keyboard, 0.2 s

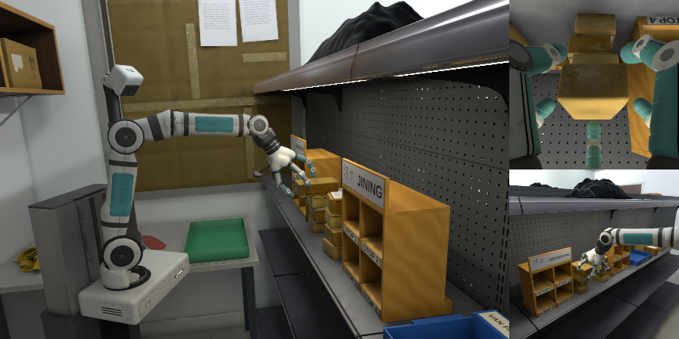R 138 303 1158, 55 83 6, 60 -44 66, 96, tips 0 -55 146, 52 -17 146, 34 46 147, -33 45 146, -54 -18 147. Base. Camera 479, -1 21 98, 100 6 0

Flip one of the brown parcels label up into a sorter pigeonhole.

> a15 r11
